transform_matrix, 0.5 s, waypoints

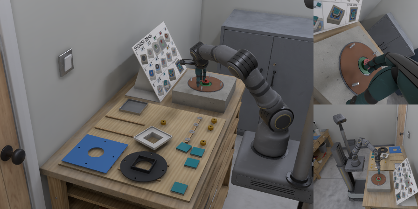R 427 -262 120, -5 4 -100, 2 -100 -4, 72, tips 13 -3 105, 18 81 106, 3 82 105. Base. Camera 64 1360 947, 29 -81 -50, -94 -35 2
matrix: 0.999 0.017 -0.048 0.427 0.019 -0.999 0.044 -0.262 -0.047 -0.045 -0.998 0.120; gripper: 0.072; thumb: 0.013 -0.003 0.105; index: 0.018 0.081 0.106; middle: 0.003 0.082 0.105
base: 0.000 0.000 0.000

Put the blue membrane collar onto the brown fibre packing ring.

matrix: 0.864 0.501 -0.045 0.497 0.502 -0.865 0.023 -0.068 -0.027 -0.042 -0.999 0.102; middle: 0.003 0.081 0.105
